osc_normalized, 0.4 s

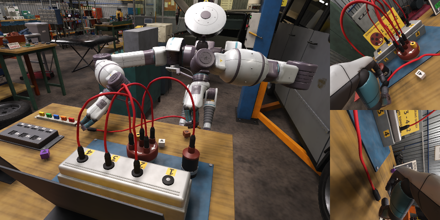R 815 -428 38, 3 -64 -77, 100 4 0, 14, tips 24 34 133, 26 83 136, 9 55 92. L 803 68 132, 0 12 -99, -100 0 0, 5, tips 25 -38 133, 27 -71 135, 9 -56 78. Base. Camera 1450 140 536, -85 -25 -47, -29 96 2

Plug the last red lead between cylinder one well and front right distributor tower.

[-0.003, 0.003, -0.082, 0.049, 0.006, -0.050, 0.76, 0.000, 0.000, 0.000, 0.000, 0.000, 0.000, 0.000, 0.000, 0.000, 0.000, 0.000, 0.000, 0.000, 0.000, 0.000, 1.00, 0.000, 0.000, 0.000, 0.000, 0.000, 0.000, 0.000, 0.000, 0.000, 0.000, 0.000, 0.000]
